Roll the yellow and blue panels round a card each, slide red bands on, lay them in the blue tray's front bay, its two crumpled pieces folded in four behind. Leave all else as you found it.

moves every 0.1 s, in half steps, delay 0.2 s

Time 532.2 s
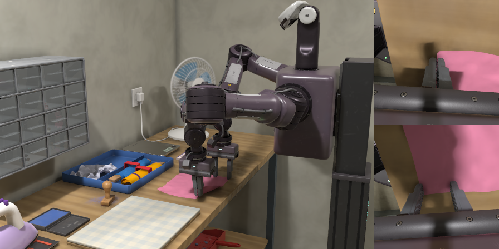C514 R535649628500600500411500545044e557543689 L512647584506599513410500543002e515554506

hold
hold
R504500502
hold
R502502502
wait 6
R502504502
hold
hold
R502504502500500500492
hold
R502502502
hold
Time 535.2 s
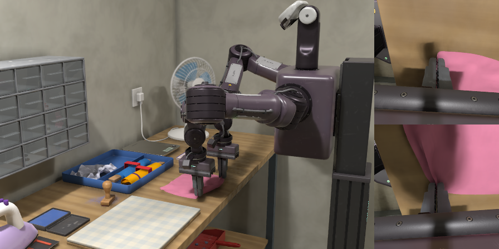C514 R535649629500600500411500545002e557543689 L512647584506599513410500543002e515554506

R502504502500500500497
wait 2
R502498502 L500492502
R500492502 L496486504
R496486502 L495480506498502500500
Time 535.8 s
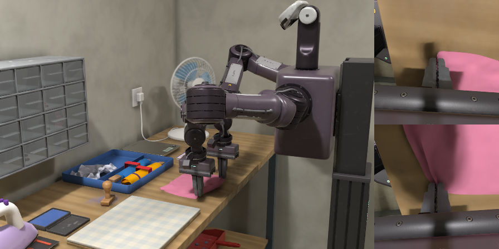C514 R535649629500600500411500545002e557543689 L512646584506599513410500543002e515554506

R496482502 L493478509
R494480504498500500500 L491476511500502502500
R493480507 L489476511500502502500
R493482509 L487476511498502500500
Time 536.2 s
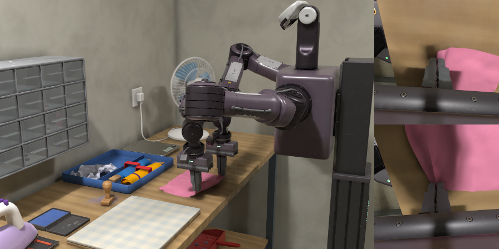C514 R533645629500600500411500545002e558541690 L509642585506599512410500544002e515552507

R491482509500502500500 L485476513498502500500
R487482511 L483478515498502502500
R485482513500502500500 L479480516498504502500
R483484515500504500500 L475480518498504502500
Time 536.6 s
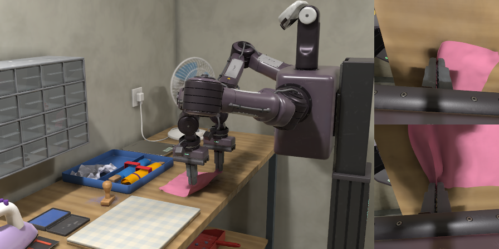C514 R531642631501600499411501546002e560539691 L506637588506599511411500546002e513550510

R481486516 L476480520496502502500
R479490516500502502500 L476486520496502502500
R479494518500504502500 L472490520498504502500e489484533
R481498518500504500500 L472498520498504502500
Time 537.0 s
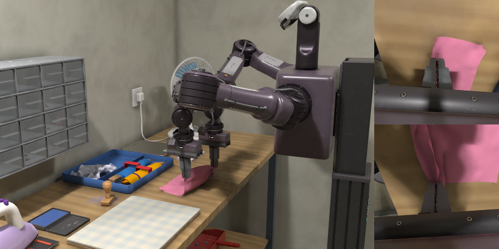C514 R526639634500600499412501548002e561538692 L500633592505600508412500548002e511547516

R483502515500504500500 L474506520498504502500
R483506515500504500500 L474512520498504502500
R483510515500504500500 L473516518
R485512515 L475518518500502502500
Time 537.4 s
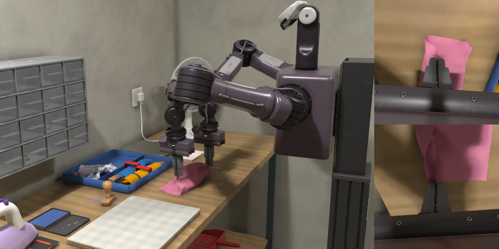C514 R522639638501600500414501550002e561539693 L493635596504600507414500551002e508545523

R487512511500502502500 L477520516498502502500
R489512509 L481520516498502502500
R491514511500502500500 L483520513
R493514509 L485520511
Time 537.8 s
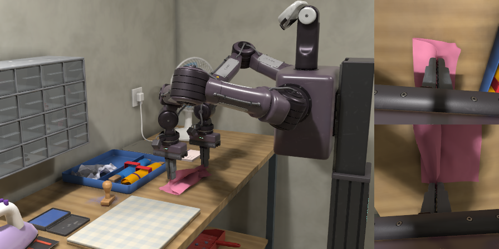C514 R518642640500600500415500552002e560541693 L488639600503600506415500552002e505547528

R493514507 L487520511498502500500
R495512506 L491520509
R495512506500502500500 L493518509
R496512504 L495516506500500502500
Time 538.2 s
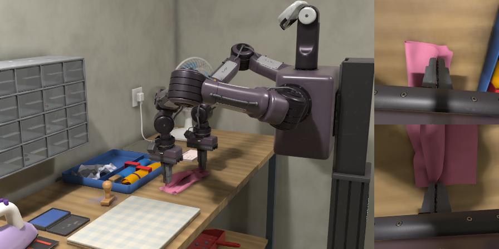C514 R516646642500600500415501553002e559543693 L484644602503600505415500553002e503548533

R498510502 L494514504
R500504502
L500500502
hold
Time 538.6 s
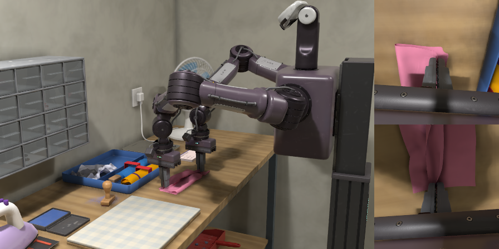C514 R515648643501600500415501553002e559544693 L483647603503600505415500553002e503550534

hold
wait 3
R502498498
hold
R502500500
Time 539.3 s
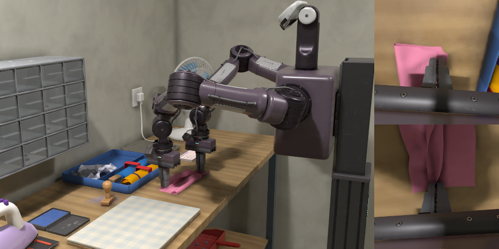C514 R515648643501600500415501553002e559544692 L482647603503600505415500553002e503550535

hold
hold
R500496504500496500500
R496494504500494500500
R491492507500496500500
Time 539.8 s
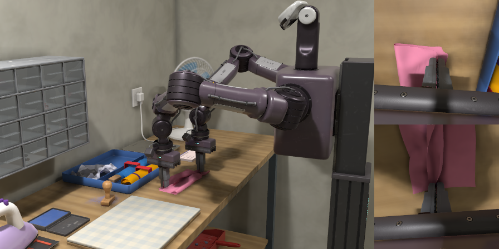C514 R515648642501600500415501553002e559544692 L482647603503600505415500553002e503550535

R489494509
R493496507
R496496504500500502540
R498496502500500502540
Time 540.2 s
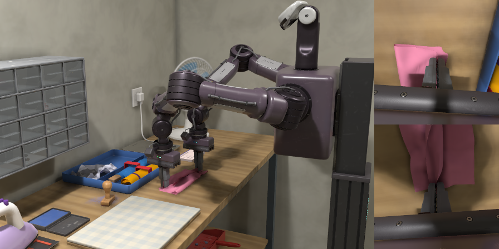C514 R512646644501600500414501551002e559543692 L482647603503600505415500553002e503550535

R500498502500500500540
R502500500500500500540
R504500500500500500540
R504498500500500500531
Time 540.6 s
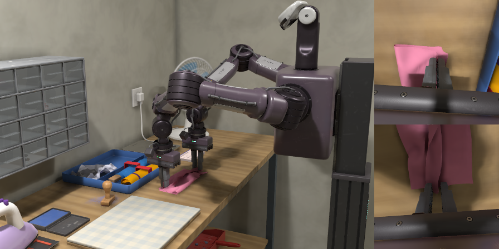C514 R512646644500600500414501551028e559543692 L482647603503600505415500553002e503550535

hold
hold
hold
hold
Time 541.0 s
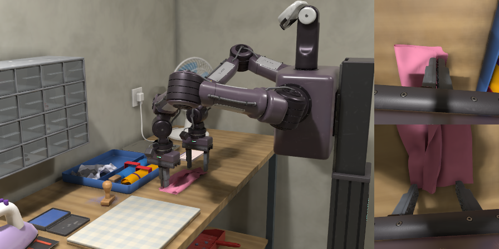C514 R512646644501600500414501551066e559543692 L482647603503600505415500553002e503550535

hold
R500504496
R499510492500500500497
R496510494
R490504499
R486500503500500500492
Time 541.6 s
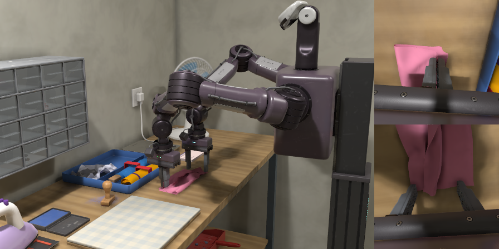C514 R511648643501600500414501551066e557544691 L482647603503600505415500553002e503550535

R485500509
R481500514500500502495
R479498514
R477498514500500500493
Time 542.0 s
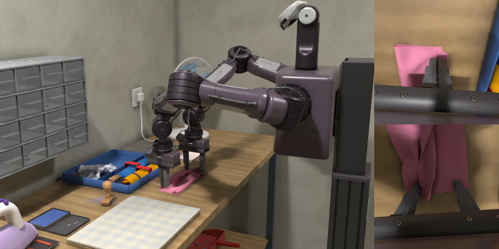C514 R507648644501600500414501551052e556545689 L482647603503600505415500553002e503550535

R479498514
R479498514500500500494
R479498514
R481500514500500500493
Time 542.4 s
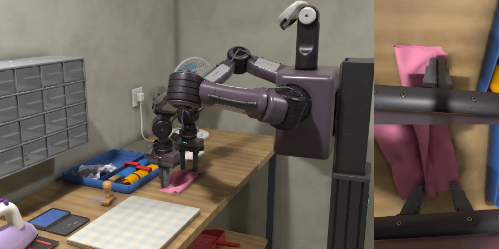C514 R502648647501600500414501550039e555545688 L482647603503600505415500553002e503550535

R481500514
R483498511500500502496
R487498509
R495498506
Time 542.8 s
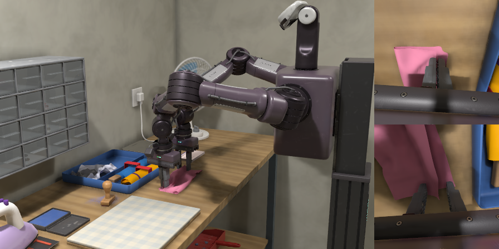C514 R497648650501600500414501550028e554546686 L482647603503600505415500553002e503550534

hold
hold
hold
R502490502e499492494 L502500500498500502513
R504478502 L502500502496500502500
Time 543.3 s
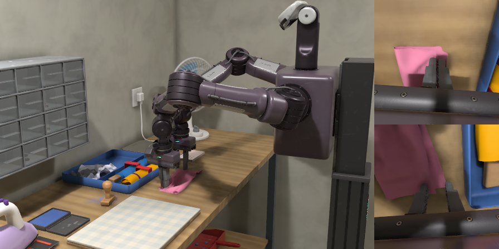C514 R496648651500600500414500551028e554546686 L482647603503600505415500553002e503550534

R508466505 L502498502
R511464507 L500500502
R508476505
hold
